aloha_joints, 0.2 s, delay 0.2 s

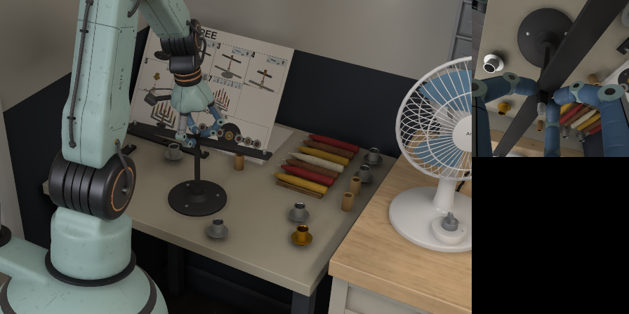R joints -8 2 127 -14 40 18, 349 16 161, 6 -13 -99, 100 1 6, 18, tips 0 -26 132, 7 9 130, -10 9 130. Torso joints 222. Base. Camera -849 -716 1039, 74 39 -55, 48 -88 2
[-0.140, 0.040, 2.208, -0.250, 0.693, 0.322, 0.12, 0.000, -0.026, 0.132, 0.007, 0.009, 0.130, -0.010, 0.009, 0.130, 0.222, 0.000, 0.000, 0.000]

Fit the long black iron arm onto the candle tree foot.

[-0.319, 0.171, 2.196, -0.675, 0.819, 0.831, 0.02, 0.000, -0.005, 0.117, 0.007, -0.008, 0.123, -0.009, -0.006, 0.124, 0.222, 0.000, 0.000, 0.000]
